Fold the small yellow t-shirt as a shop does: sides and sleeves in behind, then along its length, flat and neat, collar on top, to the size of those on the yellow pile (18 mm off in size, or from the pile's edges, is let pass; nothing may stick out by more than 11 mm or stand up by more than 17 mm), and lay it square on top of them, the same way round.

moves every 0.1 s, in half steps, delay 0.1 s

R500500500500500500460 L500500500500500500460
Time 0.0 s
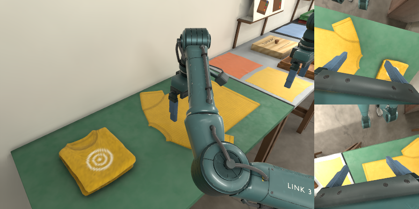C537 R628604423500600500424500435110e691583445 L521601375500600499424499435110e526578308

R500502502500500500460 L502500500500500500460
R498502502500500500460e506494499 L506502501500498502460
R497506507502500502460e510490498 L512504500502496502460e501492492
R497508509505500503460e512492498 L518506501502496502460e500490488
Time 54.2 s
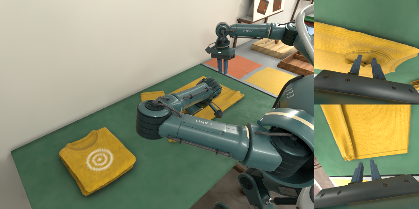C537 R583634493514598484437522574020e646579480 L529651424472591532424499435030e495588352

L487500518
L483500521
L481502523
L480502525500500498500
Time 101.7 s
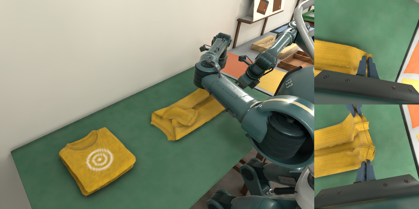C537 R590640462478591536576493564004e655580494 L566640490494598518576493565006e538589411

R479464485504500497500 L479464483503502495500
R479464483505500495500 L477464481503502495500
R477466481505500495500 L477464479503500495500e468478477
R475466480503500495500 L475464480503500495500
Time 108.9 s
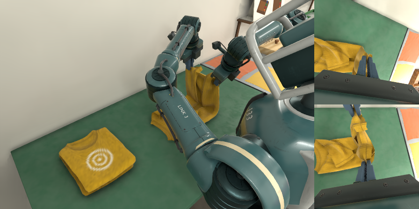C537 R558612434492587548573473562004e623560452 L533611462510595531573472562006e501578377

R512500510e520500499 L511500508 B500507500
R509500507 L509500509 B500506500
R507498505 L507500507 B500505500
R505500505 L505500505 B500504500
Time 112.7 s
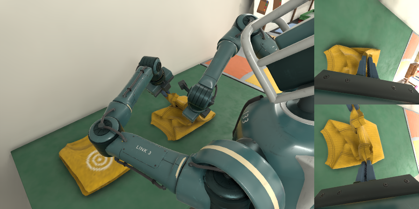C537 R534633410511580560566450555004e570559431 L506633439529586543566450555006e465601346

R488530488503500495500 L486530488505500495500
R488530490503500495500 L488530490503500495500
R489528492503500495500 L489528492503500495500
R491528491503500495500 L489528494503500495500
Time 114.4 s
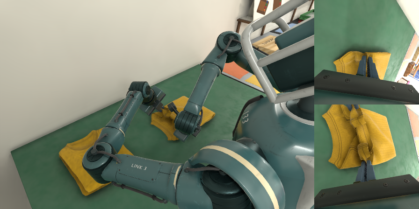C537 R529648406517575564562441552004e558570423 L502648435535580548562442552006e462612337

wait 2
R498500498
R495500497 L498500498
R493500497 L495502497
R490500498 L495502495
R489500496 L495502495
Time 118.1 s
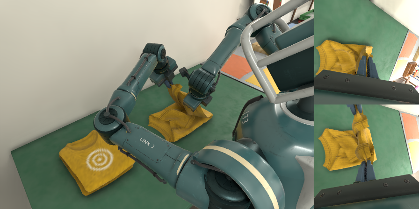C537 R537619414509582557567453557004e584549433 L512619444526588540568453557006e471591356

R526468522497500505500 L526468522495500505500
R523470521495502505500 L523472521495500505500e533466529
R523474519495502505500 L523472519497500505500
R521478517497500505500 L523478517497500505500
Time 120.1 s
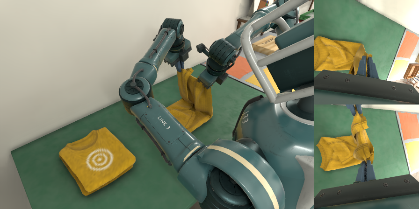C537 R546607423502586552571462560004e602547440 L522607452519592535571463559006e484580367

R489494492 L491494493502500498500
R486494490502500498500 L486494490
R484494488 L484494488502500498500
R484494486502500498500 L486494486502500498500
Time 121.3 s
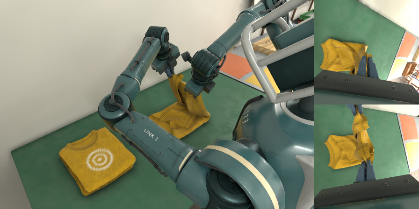C537 R534611413508583555568455558004e585543428 L510611442525589539568456558006e471587355

R477534479504500497500 L475534480503500495500e473522468
R477538479503500495500 L474536478504500497500
R477536479503500495500 L475536480503502495500
R477536479503500495500 L477536479503502495500
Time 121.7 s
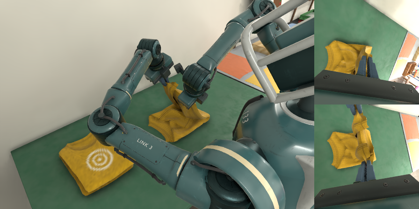C537 R529618408511582557567452556004e575546424 L505618438528587541567452556006e465592348

R477534481504500497500 L477536481503500495500
R479534481504498497500 L477534481503500495500
R479534483503498495500 L479534483503500495500
R481534483503500495500 L481534485503500495500
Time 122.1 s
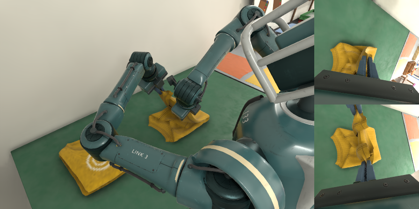C537 R524625404513580559565448555004e566551419 L500626434531585543566448555006e462599341

R484534486504500497500 L484534486504500497500
R486534488504500497500 L484534488504500497500
R488534490 L488534490504500497500
R488534490502500498500e476532492 L489534492503500495500
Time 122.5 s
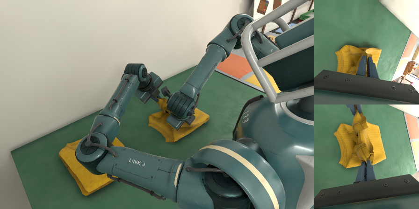C537 R521634401515578561564445554004e560555415 L497634431533583545564445554006e460604336

R491534491502500498500e477532493 L491534493e495516481
R493532495502500498500e480526491 L493534495502500498500
R495530495502498498500 L495530495502500498500
R495530495502498498500 L495530495502500498500
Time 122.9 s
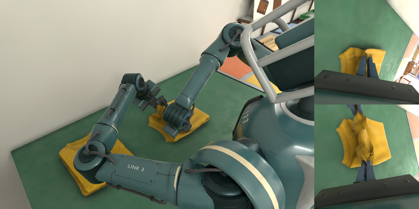C537 R519640400516577562563444553004e556561413 L496640430534582546563444553006e459608332

R495526497502500498500 L495526497
R498524498 L495524497502500500500
R498522498502500498500 L496522499502500498500
R497518496 L498520498
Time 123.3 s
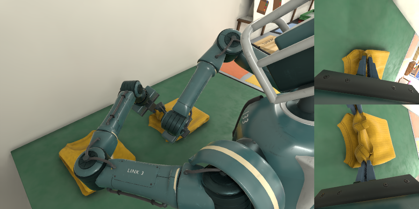C537 R519645400517576563562442553004e553565411 L495645429535581547563442552006e459611331

R498514498 L498516498
R500512498 L498512498
R500508498 L500506500502500500500
R500504500 L500504500
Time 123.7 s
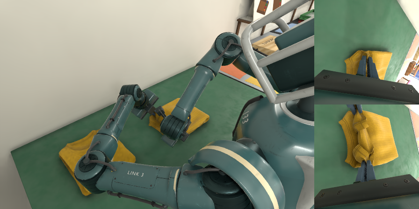C537 R518648399518576563562442553004e552566410 L494648429535581548562442552006e459612330

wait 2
R500500500
hold
R500500500502500500518 L500500500500500500518
L500500500500498498500
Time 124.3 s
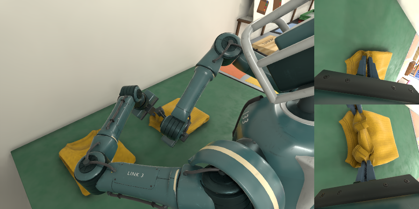C537 R518648399518575563562442552007e552567410 L494648429535580548562442552010e459612330

R500500500502500500500
R498498500 L500498498
R498496498 L498496498
R497496496 L496496499
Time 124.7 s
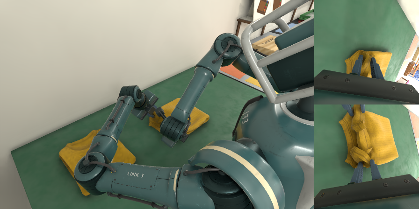C537 R518648399518575564562441552022e552567410 L494648429536580548561441552024e459612329

R495496497 L495496497
R495498497 L497498496
R495500497498500502500 L497500496498500502500
R495500497497500505500 L495502497497500505500
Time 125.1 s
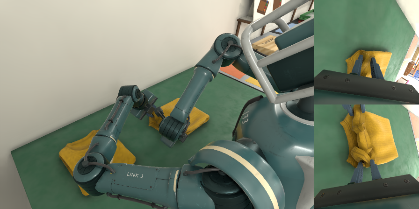C537 R517647398517575564562442552022e552567409 L493648428535580548562442553024e459612329

R493500495495500507500 L493500495493500507500
R491500491491500509500 L491500491491500509500
R490500489489500510500 L488500490492500511500
R488500490490500512500 L488500490490500514500
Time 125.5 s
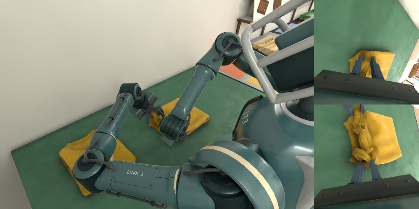C537 R515647397513579559566448555022e553566411 L491648426530585543565449556024e459610330

R486500488488500514500 L486498488488500514500
R484494486486500516500 L484494488486500516500
R484490486484500517500 L484490486484500517500
R484484488485500519500 L486484486484500517500e500462516
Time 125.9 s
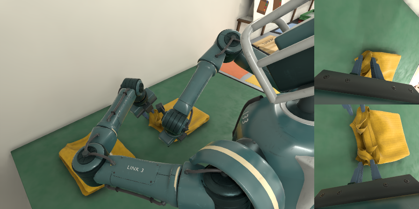C537 R512646394503586551571462559022e555565415 L488646424520592535570462560024e459605332

R486480488487500518500 L488480488486500516500e503466520
R490474489486500516500 L491474491486500516500e505466521
R493472493486500514500 L493470495486500516500e508470523
R498472498490500512500 L498470498488500514500e510474527
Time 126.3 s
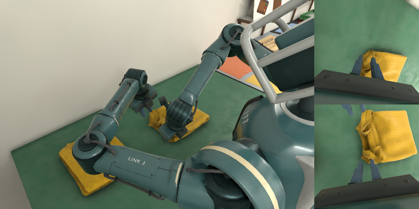C537 R510641392492590542575477563022e560561420 L486641422508596525574477563024e460598337

R503470504493500509500e514490510 L502470502491500509500e510476523
R507470505493500507500e525486520 L507470505495500507500
R509472509493500505500 L509472507495500505500
R509474509495500505500 L512474510495500505500
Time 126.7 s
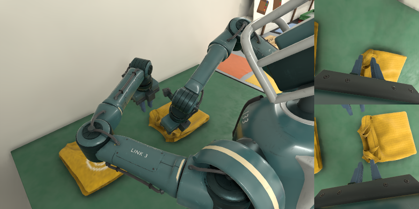C537 R511635393487592538576485564022e565558424 L487635423503598520575485564024e462593341

R511478508497500505500 L512476510497500505500
R511480508497500505500 L511480508497502505500
R509482509497500505500 L509482509497500505500
R509484507 L509486509496500503500
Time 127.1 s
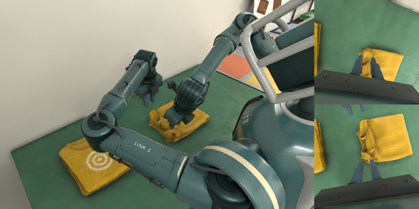C537 R513630395483592535576490564022e570556428 L490630425499599517576490564024e464590346

R507488507498500502500 L507490507498500502500
R505492505 L505492503
L502494502498500502500
hold
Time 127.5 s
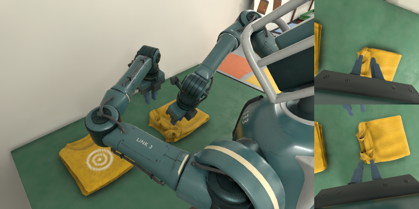C537 R514628396482592535576491564022e572555429 L490628426498599516576492564024e466589348

R500500500 L500500500500500500500
L500500500
hold
R500500500498500500494 L500500500500500500494
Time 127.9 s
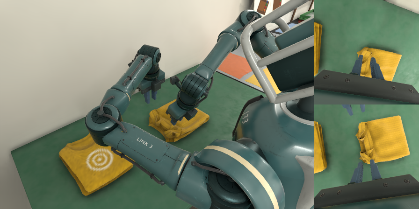C537 R514628396482592535576490564022e572555429 L490628426498599516576491564024e466588348

R503500504 L502500502
R505502505498500502500 L507502503498500500494
R508502511499500504494 L511504506496500503500
R511502517497500505500 L515506508495500505495
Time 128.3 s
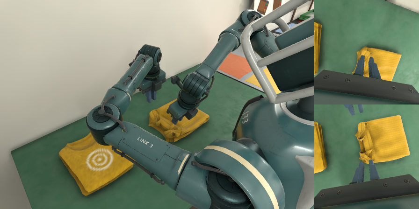C537 R515628397481592533576493564009e574555431 L492629426497599515576493564014e467588349

R514504524495500507500 L520506511493500505500
R514506528495502509500 L524508512491500505500
R517508530493502509500 L528512514489500506500
R519510531492500511500 L529514516489500508500
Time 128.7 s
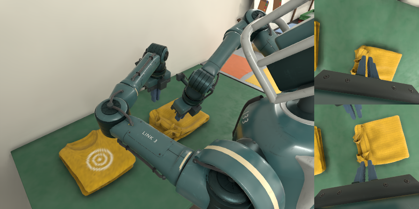C537 R518630403476592530577499564009e581556437 L497631429493599508576500565007e472588356

R519514531492498511503 L529516516489500508500
R519518529492500511503 L526520514487500508503
R516524524492500511496 L522526511487500508503
R513528520492500513500 L518530509487500508497
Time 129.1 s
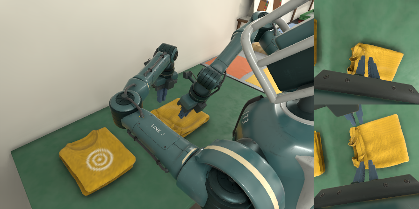C537 R522633409467591524576510564011e592561445 L502635432487599499576510564010e479588364

R508532513494500513500 L513534506489500508500
R505534507494500511500e517522516 L509534505491500507500e523506519
R503536504493500509500 L503534504493500507500
R502532500495500507500 L500532502495500507500
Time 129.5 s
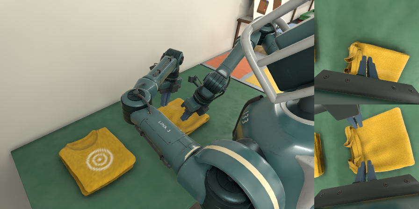C537 R523641411460589520575520563006e596566449 L504642433482598492575519563004e485590368

R502530500497502507500 L500530500495500505500
R500524498497502505503 L500524498494500503500
R500518498496500503503 L500516500496500503500
R500510500498500502500 L500510500
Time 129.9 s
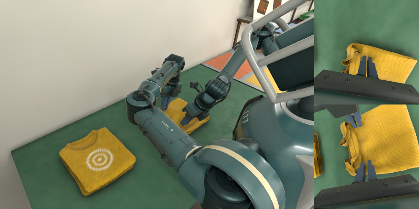C537 R523646411457588518575524562009e596571451 L504647433479597488574524562004e487592370

R502504500500500502500
hold
hold
R498500500500500500503
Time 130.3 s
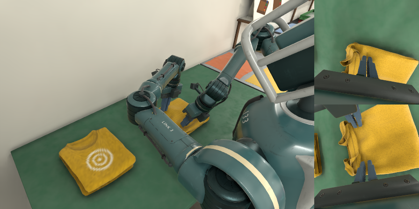C537 R524646411456588518575524562009e596571451 L504648433479597489574524563004e487592370

R498500500500500500503
R500504500500500500496 L500504500
R500510500 L500510502500500502500
R498512500 L500512500
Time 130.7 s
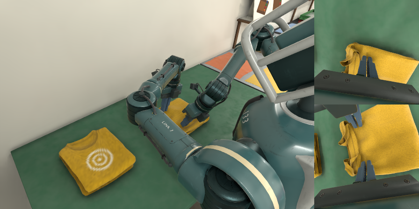C537 R523648411456588518575524562005e596572451 L504649433478597489574524563004e487593370

R498512502 L500512500
R500510500 L498512500
R502510500500500500497 L500510500
R500508500e495496497 L500508500
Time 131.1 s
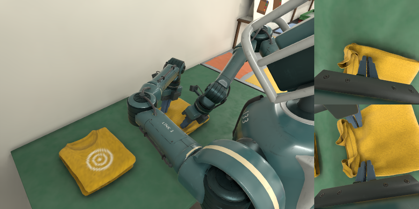C537 R523650411456588518575525562000e595574451 L504651433478597489574524563004e487594370

R500508500500498500506e495498497 L500508500500500500497
R500506500 L500508500
R500508500 L500506500
R500508500 L500506500500500500506
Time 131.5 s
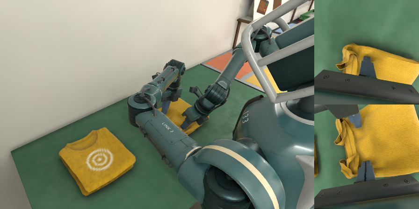C537 R523651411456588518574525563002e595574451 L504652433478597489574524562000e487595370

R500508500 L498508500
R500508500 L500508500
R500498500 L500498500
hold
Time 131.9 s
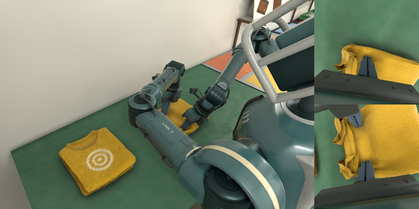C537 R523652411456588518574524563002e595574451 L504653433478597489574524563002e487595370

hold
L500500500
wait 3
R500502500 L500502500
hold
L500504500
hold
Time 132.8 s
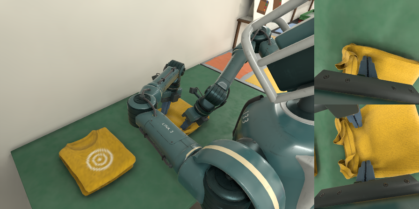C537 R523652411456588518574525563002e595574451 L504653433478597489574524562002e487595370

R500502502 L498504500
hold
hold
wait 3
R498502498502500498540 L498500498500500500540
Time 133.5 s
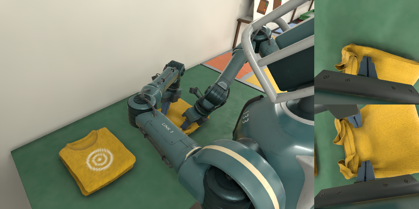C537 R523652411456588518574525563002e595574452 L504653433478597489574524562002e487596370

R491500493503502495540 L491500491501500496540
R482498487505502493540 L484498486503500493540
R481498485505500493540 L481498485505500493540
R484498486505500495540 L484498486503500495540
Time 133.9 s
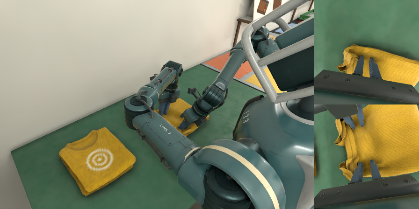C537 R521651409459589521575520563031e589573449 L501653431481598490575521563025e482596366

R484500488503500495540 L486498488503500495540
R484502488503500495540 L486500490505500495540
R484502488503500495540 L486500490505500495540
R486502488505500495540 L486500488503500495540
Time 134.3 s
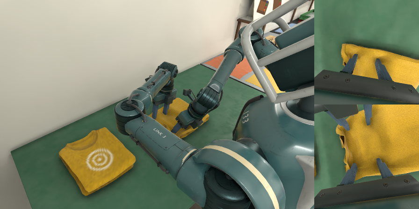C537 R518651407462590523576516563067e583572446 L498652428484599494576516564061e477596362

R486502490503500495539 L486502488503500495540
R486502490503500495500 L486502490503500495535
R486502490503500495500 L486502490503500495500
R486502490e477494481 L488502490501500496500
